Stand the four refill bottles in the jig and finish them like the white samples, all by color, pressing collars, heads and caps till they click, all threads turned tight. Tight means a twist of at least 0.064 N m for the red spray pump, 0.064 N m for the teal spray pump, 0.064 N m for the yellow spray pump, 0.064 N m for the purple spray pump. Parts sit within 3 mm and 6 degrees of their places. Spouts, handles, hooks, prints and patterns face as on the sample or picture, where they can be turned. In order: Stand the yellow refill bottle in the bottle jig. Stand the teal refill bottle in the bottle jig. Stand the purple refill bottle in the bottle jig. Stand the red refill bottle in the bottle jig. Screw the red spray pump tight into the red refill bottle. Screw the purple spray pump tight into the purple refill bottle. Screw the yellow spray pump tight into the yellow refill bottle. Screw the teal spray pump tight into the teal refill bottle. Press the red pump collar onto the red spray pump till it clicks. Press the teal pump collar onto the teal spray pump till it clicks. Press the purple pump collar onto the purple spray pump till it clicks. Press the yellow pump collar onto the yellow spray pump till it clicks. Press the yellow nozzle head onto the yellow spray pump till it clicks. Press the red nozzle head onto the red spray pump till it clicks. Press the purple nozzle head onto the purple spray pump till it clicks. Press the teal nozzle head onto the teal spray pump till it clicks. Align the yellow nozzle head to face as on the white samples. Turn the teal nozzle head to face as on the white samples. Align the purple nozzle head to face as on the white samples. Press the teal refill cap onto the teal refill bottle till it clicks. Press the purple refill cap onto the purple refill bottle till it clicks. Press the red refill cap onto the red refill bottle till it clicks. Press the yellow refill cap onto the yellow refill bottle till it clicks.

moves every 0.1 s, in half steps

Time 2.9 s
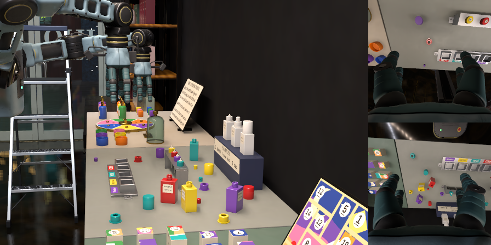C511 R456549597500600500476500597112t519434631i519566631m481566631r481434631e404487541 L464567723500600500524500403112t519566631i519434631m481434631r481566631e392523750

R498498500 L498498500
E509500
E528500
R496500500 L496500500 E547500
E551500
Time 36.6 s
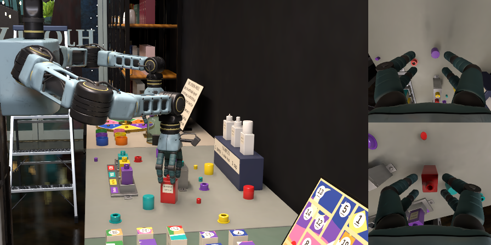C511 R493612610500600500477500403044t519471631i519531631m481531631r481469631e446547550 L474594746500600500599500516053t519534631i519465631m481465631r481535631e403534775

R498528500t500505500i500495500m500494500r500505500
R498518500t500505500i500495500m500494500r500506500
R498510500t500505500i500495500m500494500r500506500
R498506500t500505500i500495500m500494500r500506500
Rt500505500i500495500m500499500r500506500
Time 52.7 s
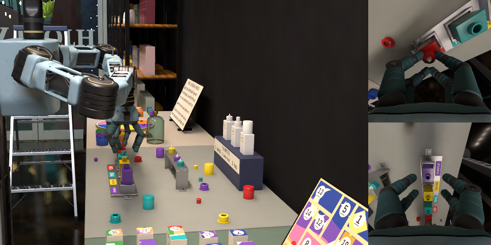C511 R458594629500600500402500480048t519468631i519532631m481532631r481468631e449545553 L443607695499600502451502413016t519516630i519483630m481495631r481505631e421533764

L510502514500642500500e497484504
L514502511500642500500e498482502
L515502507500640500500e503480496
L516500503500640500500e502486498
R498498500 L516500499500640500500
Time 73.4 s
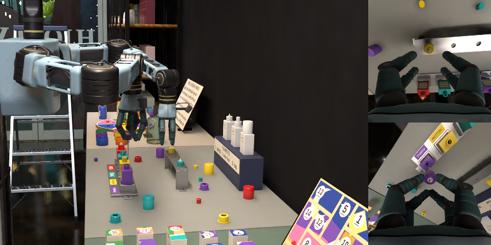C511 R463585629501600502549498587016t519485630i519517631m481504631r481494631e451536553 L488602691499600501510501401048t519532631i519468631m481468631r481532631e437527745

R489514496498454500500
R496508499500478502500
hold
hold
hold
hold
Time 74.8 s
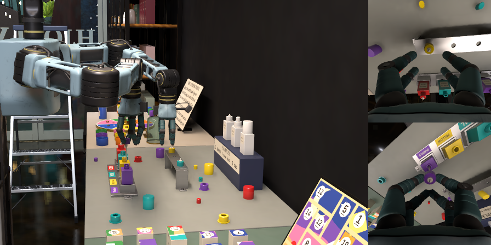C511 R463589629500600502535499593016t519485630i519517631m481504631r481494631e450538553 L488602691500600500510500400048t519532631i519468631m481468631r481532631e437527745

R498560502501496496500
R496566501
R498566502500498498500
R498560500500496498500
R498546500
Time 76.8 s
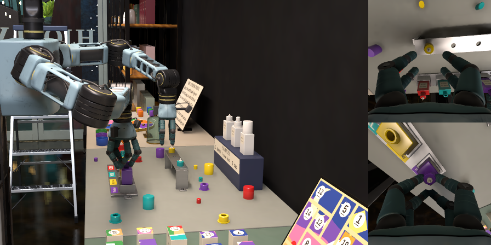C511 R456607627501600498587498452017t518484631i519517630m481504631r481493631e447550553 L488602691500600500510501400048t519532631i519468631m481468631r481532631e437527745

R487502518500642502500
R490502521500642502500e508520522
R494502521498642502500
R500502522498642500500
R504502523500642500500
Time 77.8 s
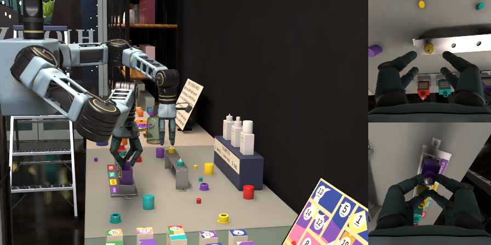C511 R457607635498600500407498464017t518484631i519517630m481504631r481493631e448560560 L488602691500600500510500400048t519532631i519468631m481468631r481532631e437527745

R520500500500642500500
R519502495500642500500
R516502491500642500500
R513502486502642500500
R511500484500640500500
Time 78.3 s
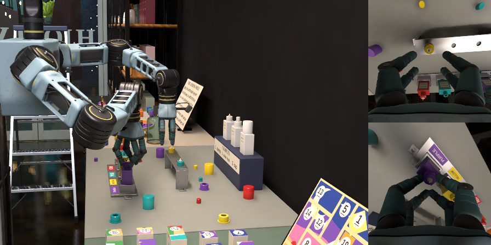C511 R462607634499600502424498565017t518484631i519517630m481504631r481493631e445564559 L488602691500600500510500400048t519532631i519468631m481468631r481532631e437527745

R507500485500620500500e487508492
R504500487500596500500
R501500492500558500500
hold
hold
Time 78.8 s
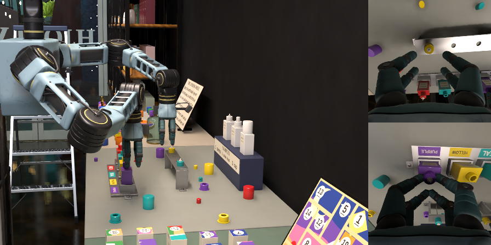C511 R463607632500600502478498597017t518484631i519517630m481504631r481493631e443566558 L488602691500600500510500400048t519532631i519468631m481468631r481532631e437527745

hold
hold
R498500500500502498500t500505498i499491497m500491496r500509496
R498500502500498498500t500499500i500499500m500501500r500501500
R495500507500466500500t500498500i500502500m500502500r500498500
R494500513500426500500t500496500i500504500m500504500r500496500
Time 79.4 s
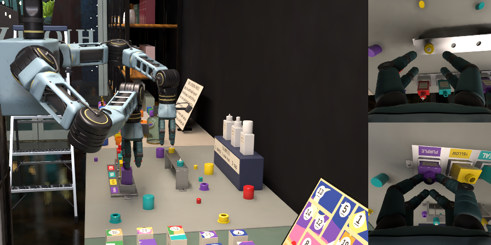C511 R463607632500600502469498595021t518481631i519518631m481506631r481492631e443566558 L488602691500600500510500400048t519532631i519468631m481468631r481532631e437527745

R491500517500390500500t500490500i500511500m500515500r500484500
R487500518500372500500t500487500i500512500m500519500r500483500
R481498515500364500500t500494500i500506500
R478498510500360500500t500501500i500500501
R477498506502360500500
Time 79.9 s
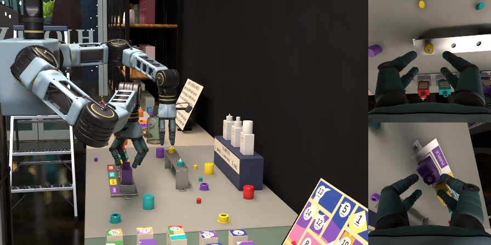C511 R460607635499600501403498526039t518473631i519527631m481525631r481475631e447563560 L488602691500600500510500400048t519532631i519468631m481468631r481532631e437527745

R477498502500360500500i500498500
R476500498500360500500
R479500492500360500500
R480500488500360500500
R482498485500360500500
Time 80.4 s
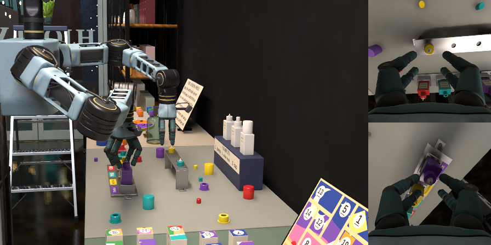C511 R455608634498600499432498427035t518474631i519526631m481526631r481474631e448559559 L488602691500600500510500400048t519532631i519468631m481468631r481532631e437527745

R487498481500360500500
R491498480500358500500
R496498479500358500500
R500498480500360500500
R503500480500360500500
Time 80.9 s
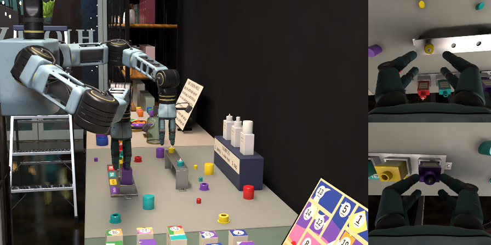C511 R454607630500600498532498405035t518474631i519526631m481526631r481474631e448553555 L488602691500600500510500400048t519532631i519468631m481468631r481532631e437527745

R507500481500360500500
R511500484500360500500
R515498486500360500500
R517498493500360500500
R521498496498360500500e505478495
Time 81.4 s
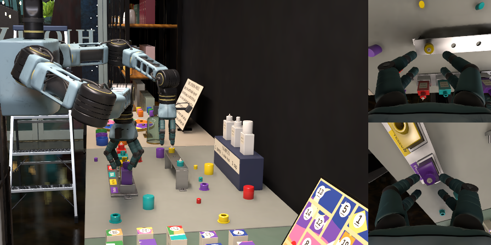C511 R458607626501600499599498484035t518474631i519526631m481526631r481474631e447549552 L488602691500600500510500400048t519532631i519468631m481468631r481532631e437527745

R520498502500360500500e508478501
R519498505500358500500
R516498511500358500500
R514500513500362498500
R510500514500382498500
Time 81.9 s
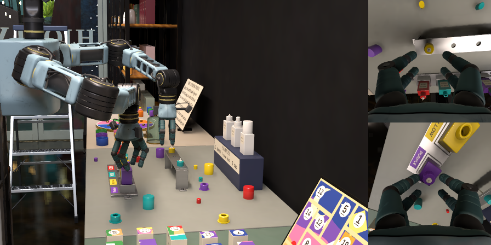C511 R462607628502600501562498579035t518474631i519526631m481526631r481474631e449545552 L488602691500600500510500400048t519532631i519468631m481468631r481532631e437527745

R506498511500408500500
R503498509500444500500
hold
R498500502500492500500
hold
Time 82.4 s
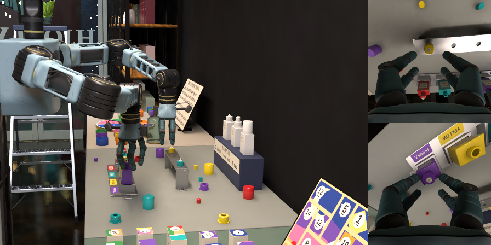C511 R463607629502600502532498595035t518474631i519526631m481526631r481474631e450545553 L488602691500600500510500400048t519532631i519468631m481468631r481532631e437527745

hold
R498498500500502500500t500505500i500495500m500494500r500506500
Rt500511500i500488500m500488500r500512500
Rt500511500m500488500r500512500
Rt500508500m500495500r500508500
Rt500502499i500496498m500496498r500504498
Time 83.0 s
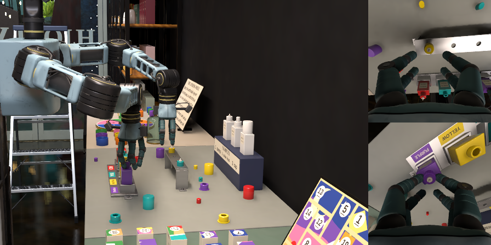C511 R463607629501600502533498594019t518483632i519518632m481515631r481485631e450545553 L488602691500600500510500400048t519532631i519468631m481468631r481532631e437527745

R498500502500508498500t500506496i500489495m500491495r500508495
R494500497500536500500t500510495i500483492m500485493r500513493
R491500492500570500500i500485494m500488495
R486500487500604500500t500511497i500484494m500491497r500508497
R484500487500626500500
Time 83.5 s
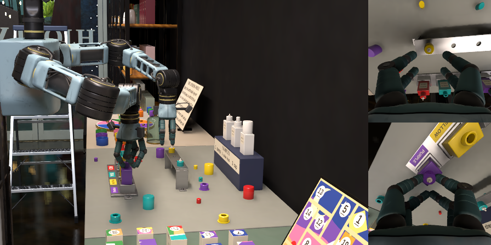C511 R462607628502600501564498577017t518483630i519516630m481506627r481494627e448545552 L488602691500600500510500400048t519532631i519468631m481468631r481532631e437527745

R480500488500636500500
R477500494500640500500i500483493m500494497e494510497
R476502498500640500500e498510502
R477500502500642500500
R478500508500642500500
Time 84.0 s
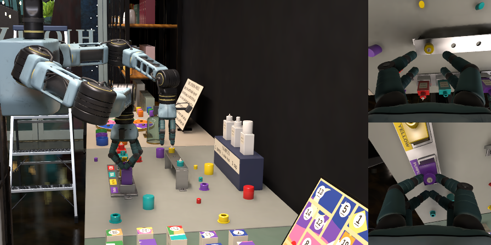C511 R458608626502600499598498482017t518484631i519517630m481506627r481493627e447548551 L488602691500600500510500400048t519532631i519468631m481468631r481532631e437527745

R479500513500642500500
R481500515498640500500
R485500518500640500500
R488500520500640500500
R494500521500642500500
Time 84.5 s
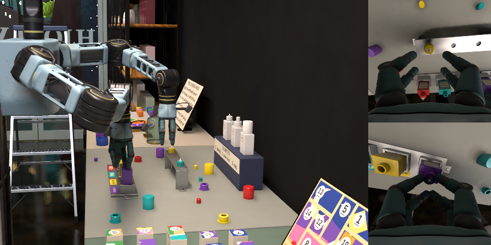C511 R454608629500600498530498405017t518484631i519517630m481506627r481493627e448553555 L488602691500600500510500400048t519532631i519468631m481468631r481532631e437527745

R498500522500642500500
R502500523500640500500
R506500521500640500500e503518517
R511500518500640500500
R516500515500640500500
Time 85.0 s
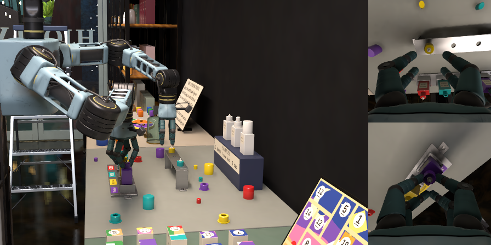C511 R455608634497600499430498429017t518484631i519517630m481506627r481493627e448558559 L488602691500600500510500400048t519532631i519468631m481468631r481532631e437527745

R518500511500640500500
R519500505500640500500
R518500501500642500500
R517500495500642500500
R517500493500640500500
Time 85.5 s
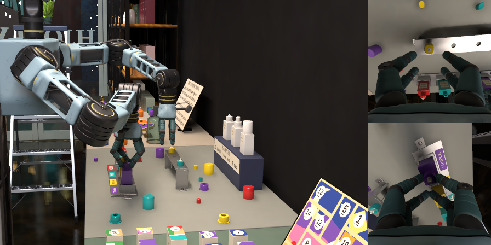C511 R460608635498600502404497528017t518483631i519517630m481506627r481493627e446563560 L488602691500600500510500400048t519532631i519468631m481468631r481532631e437527745

R514500488498640500500
R513500486498636500500
R507500485500618500500
R504500489500594498500
R501500492500558498500
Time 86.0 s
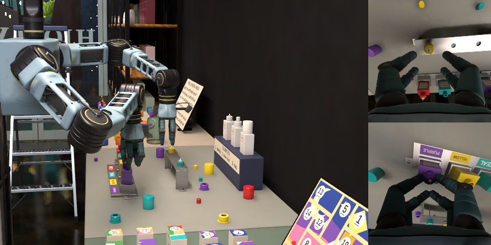C511 R463608632500600503468498595017t518483631i519517630m481506627r481493627e443566558 L488602691500600500510500400048t519532631i519468631m481468631r481532631e437527745

hold
hold
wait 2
R498498502500502500500t500506498i500491497m500497498r500503498
R498498502500496500500t500501500i500501500m500499500r500499500
R495498507500466500500t500498500i500502500m500502500r500498500
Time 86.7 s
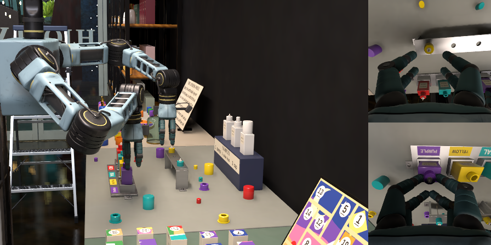C511 R463608632501600502478498598019t518483631i519518631m481506628r481492627e442567558 L488602691500600500510500400048t519532631i519468631m481468631r481532631e437527745

R494500511500430500500t500496500i500504500m500504500r500496500
R489500516500398500500t500491500i500508500m500514502r500488502
R487498516500380500500t500490500m500515503r500486503
R483498513500370500500t500495500i500505500m500514503r500487503
R480498511500366500500m500509502
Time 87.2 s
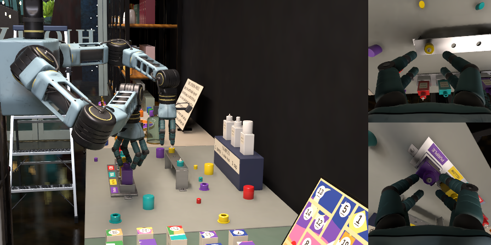C511 R461608635499600502413498550037t518473631i519526631m481522630r481478630e445564560 L488602691500600500510500400048t519532631i519468631m481468631r481532631e437527745

R478498508500366500500r500495501
R477498504500368500500m500503500
R480498500500384500500m500502500
R482498497500404500500
R490498498500440500500r500499500
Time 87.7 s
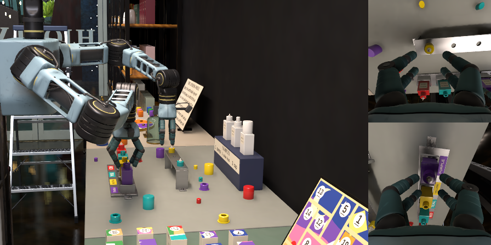C511 R457608635498600500407498464037t518473631i519526631m481526631r481475631e448561560 L488602691500600500510500400048t519532631i519468631m481468631r481532631e437527745

hold
R498498500500492500500
hold
hold
R498500502500502500500t500506500i500495500m500494500r500505500
Rt500512500i500488500m500488500r500511500
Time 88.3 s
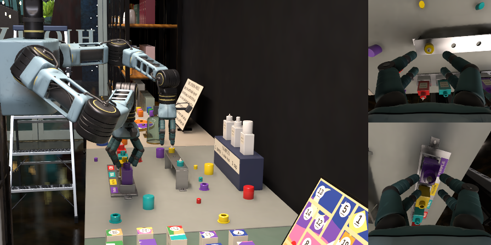C511 R457608635497600500409498458035t518475631i519525631m481525631r481475631e448560560 L488602691500600500510500400048t519532631i519468631m481468631r481532631e437527745

R500500502500502500500t500512500r500511500
Rt500510500i500489500m500490500r500511500
Rt500504498i500493497m500494497r500506497
R498500502500506500500t500510494i500480491m500484492r500515492
R502500502500530500500t501518490i500470483m500476485r500523486
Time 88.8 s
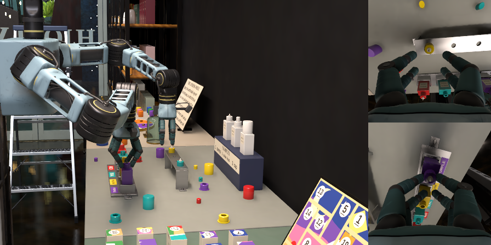C511 R457608635497600500409498459018t518483631i519517631m481509628r481490628e448560560 L488602691500600500510500400048t519532631i519468631m481468631r481532631e437527745

R508500503500560500500
R512498502500584498500t500520491i500470484m500482490r500518490
R512500500500594498500e496508501
R510500500500580500500e498504500
R506500499500560500500
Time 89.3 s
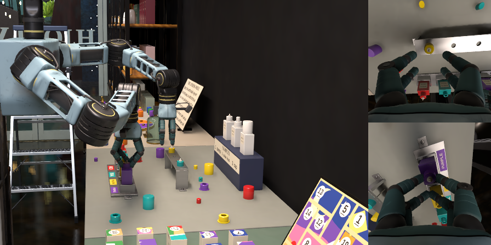C511 R459608636498600502401498514016t518484630i519516630m481505627r481494626e447562560 L488602691500600500510500400048t519532631i519468631m481468631r481532631e437527745

R504500499500544500500
R504500499500538500500
R502500498500536500500
R502500498500536500500
R502500498500536500500
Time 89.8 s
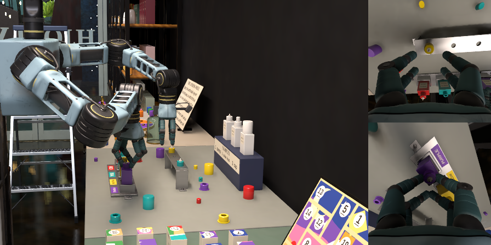C511 R461608635498600502410498544016t518484630i519516630m481505627r481494626e446563560 L488602691500600500510500400048t519532631i519468631m481468631r481532631e437527745

R502500498500536500500
R502500498500538500500
R502500498500536500500
R500500498500528500500
R500500500500518500500
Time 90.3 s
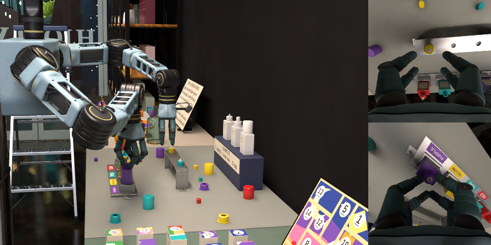C511 R462608635499600503424497565016t518484630i519516630m481505627r481494626e445564560 L488602691500600500510500400048t519532631i519468631m481468631r481532631e437527745

R498498502500500500500
hold
hold
hold
hold
R498500500500502500500
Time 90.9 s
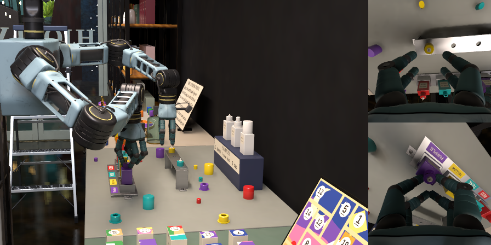C511 R462608635499600503425497566016t518484630i519516630m481505627r481494626e445564560 L488602691500600500510500400048t519532631i519468631m481468631r481532631e437527745

R498500498500514500500
R501500496500526500500
R500500498500524500500
hold
R498500500
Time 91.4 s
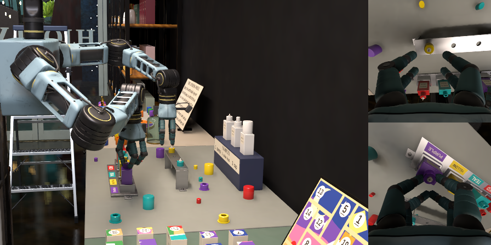C511 R462608634499600503434497575016t518484630i519516630m481505627r481494626e445564559 L488602691500600500510500400048t519532631i519468631m481468631r481532631e437527745

hold
hold
R498498500500502500500t501510496i500484493m500491495r500509495 L498506498500476500500t500498500i500503500m500503500r500497500
R498496500t500501500i500501500m500501500r500501500 L499516494500450500500t500492498i500512498m500511498r500488498
R498484500498504498500t500498500i500502500m500502500r500498500 L502524490500426500500t500497500i500504500m500504500r500496500
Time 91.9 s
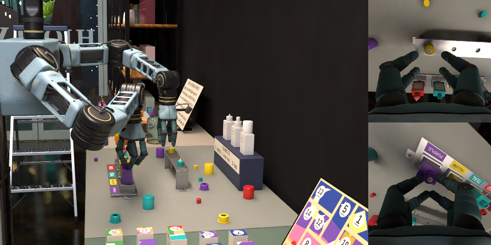C511 R462608634499600503434497575019t518483630i519518631m481506627r481493627e445564559 L488603691499600500528501404038t519527630i519474631m481474630r481526630e437527744

R498472502t500496500i500504500m500504500r500496500 L502530490500418498500t500490498i500514497m500513497r500487497
R498462502t500489500i500509500m500514502r500486502 L501530492500428498500t500501501i500498501m500498501r500502501
R498462502498500500500t501486500i500511500m500518503r500483503e517480507 L501528496500446498500
R498472502496500499500t501492501i500508500m500517503r500484503e519476505 L500520498498468498500
Rm500512502r500489502e515480505 L500514500
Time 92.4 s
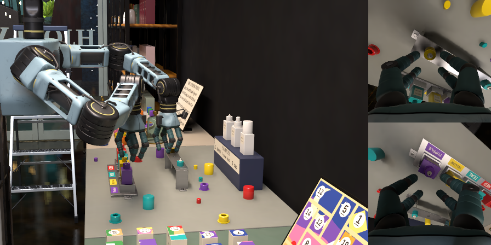C511 R462601634500600501435499576042t518470631i519529631m481524630r481476630e447561560 L489609689500600500566500425038t519527631i519474631m481473631r481526631e438530742

Rr500493501 L498508500r500502500
Rm500504501r500496501 Li500499500
hold
hold
Rr500499500
Lt500494500i500505500m500505500r500495500
